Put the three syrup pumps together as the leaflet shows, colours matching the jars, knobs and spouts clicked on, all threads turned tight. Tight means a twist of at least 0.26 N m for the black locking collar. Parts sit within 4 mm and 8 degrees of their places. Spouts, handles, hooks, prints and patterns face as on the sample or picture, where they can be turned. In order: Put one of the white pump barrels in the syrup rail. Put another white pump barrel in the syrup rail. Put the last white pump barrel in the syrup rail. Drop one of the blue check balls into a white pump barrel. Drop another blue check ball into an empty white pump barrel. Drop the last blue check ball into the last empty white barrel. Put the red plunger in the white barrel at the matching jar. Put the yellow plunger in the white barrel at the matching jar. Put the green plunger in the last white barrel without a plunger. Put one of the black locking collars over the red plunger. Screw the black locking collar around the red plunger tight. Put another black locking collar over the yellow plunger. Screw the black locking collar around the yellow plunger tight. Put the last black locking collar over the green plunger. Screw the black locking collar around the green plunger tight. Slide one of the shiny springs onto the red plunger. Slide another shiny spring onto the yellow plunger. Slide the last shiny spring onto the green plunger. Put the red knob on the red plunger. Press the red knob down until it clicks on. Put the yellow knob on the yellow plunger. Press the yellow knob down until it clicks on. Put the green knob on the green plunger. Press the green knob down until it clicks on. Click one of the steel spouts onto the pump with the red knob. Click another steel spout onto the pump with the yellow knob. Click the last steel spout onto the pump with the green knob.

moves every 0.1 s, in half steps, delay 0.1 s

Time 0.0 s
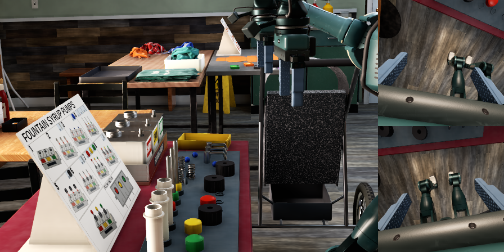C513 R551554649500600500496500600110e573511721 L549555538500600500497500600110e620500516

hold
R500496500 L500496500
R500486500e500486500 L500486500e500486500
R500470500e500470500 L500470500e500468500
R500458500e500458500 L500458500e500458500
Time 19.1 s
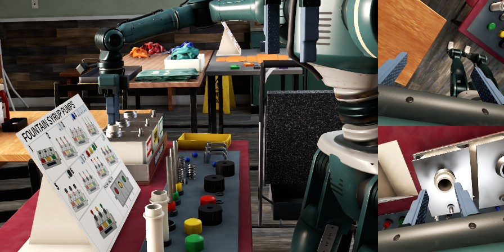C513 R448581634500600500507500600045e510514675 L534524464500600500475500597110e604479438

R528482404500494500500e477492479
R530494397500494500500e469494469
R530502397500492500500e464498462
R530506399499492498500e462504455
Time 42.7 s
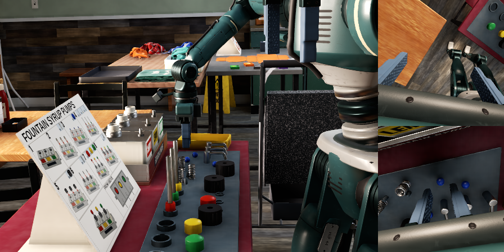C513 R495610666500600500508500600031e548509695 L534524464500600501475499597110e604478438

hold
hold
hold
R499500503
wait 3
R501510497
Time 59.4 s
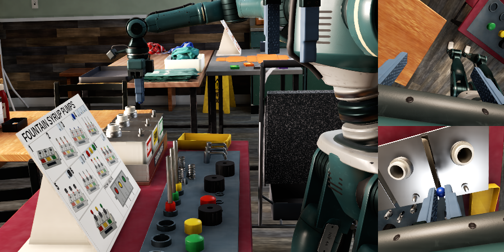C513 R457579691500600499509501600014e531513689 L534524464500600501475499597110e604479438

R460510560
R479512540
R493512522
hold
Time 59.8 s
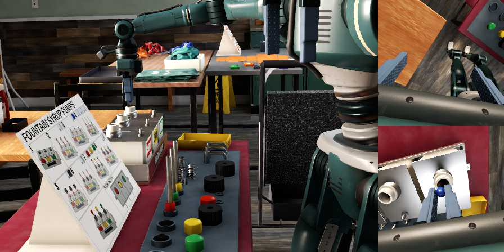C513 R451582700500600500509500600014e524514685 L534524464500600501475499597110e604478438

hold
hold
hold
R501508502
R501516502
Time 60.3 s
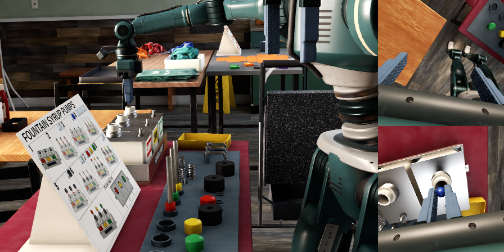C513 R451582700500600500509500600014e524514685 L534524464500600501475499597110e604478438

R500520500497498499500
R500518500497498499512
R500510500
hold
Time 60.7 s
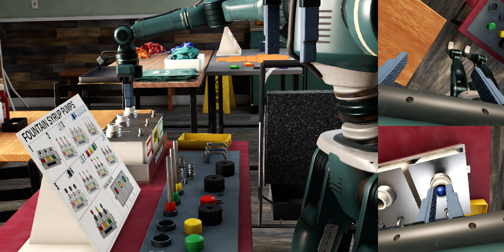C513 R451586700501600499508501600026e523515684 L534524464500600501475499597110e604478438

hold
R502498499
R504484492
R505470479
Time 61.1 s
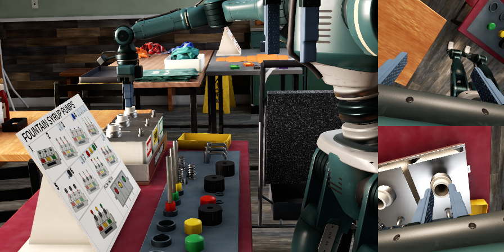C513 R451585700500600499509501600026e523514685 L534524464500600501475500597110e604478438

R512468446
R519472414
R524480399
R526486394
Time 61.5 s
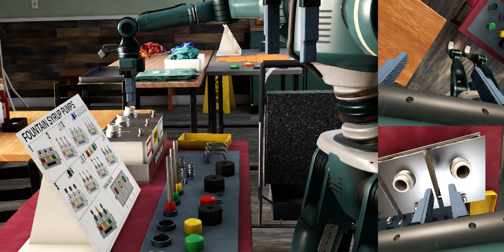C513 R455578683500600500508500600026e530512689 L534524464500600501475499597110e604478438

R526494392
R526498392
R526500392
R526500392
